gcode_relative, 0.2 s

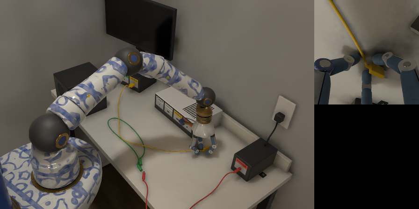R 568 -252 15, -4 -11 -99, 94 -34 0, 27, tips 0 -21 146, 17 10 145, -19 11 146. Base. Camera -366 -647 1000, 66 44 -61, 58 -81 4

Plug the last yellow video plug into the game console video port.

G91 G1 X-0.9 Y1.0 Z-0.2 A0.0 B0.0 C0.0 S22.4
M100 (thumb) 0.0 5.0 -0.9
M100 (index) -4.0 -2.0 -0.9
M100 (middle) 4.1 -1.6 0.0
